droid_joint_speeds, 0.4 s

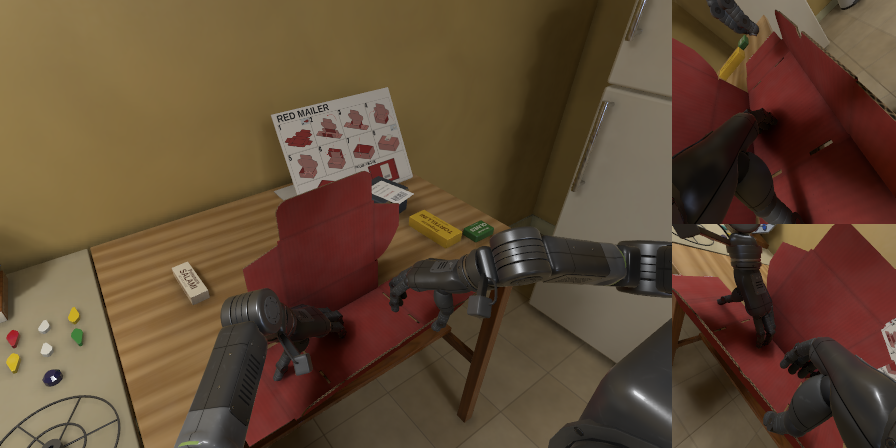R joints 41 36 -60 130 22 -81 48, 388 -54 947, 13 6 -99, 89 43 14, 61, tips 15 9 124, 21 85 125, 4 85 125, -13 85 122, -28 88 109. L joints 43 33 -51 86 74 -63 -50, 485 114 844, 12 2 -99, -15 99 0, 96, tips 15 28 114, 21 -121 114, 3 -123 114, -13 -124 111, -28 -118 91. Torso joints 352. Base. Camera 31 328 1496, 70 -43 -57, -53 -85 -2

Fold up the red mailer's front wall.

[0.04, -0.03, 0.01, -0.05, 0.08, -0.05, -0.02, 0.35, 0.002, -0.007, -0.002, 0.000, 0.006, 0.000, 0.000, 0.005, 0.000, 0.000, 0.006, 0.000, -0.001, 0.003, 0.000, 0.00, 0.00, 0.00, 0.00, 0.00, 0.00, 0.00, 0.00, 0.000, 0.000, 0.000, 0.000, 0.000, 0.000, 0.000, 0.000, 0.000, 0.000, 0.000, 0.000, 0.000, 0.000, 0.000, 0.000, 0.000, 0.000, 0.000]
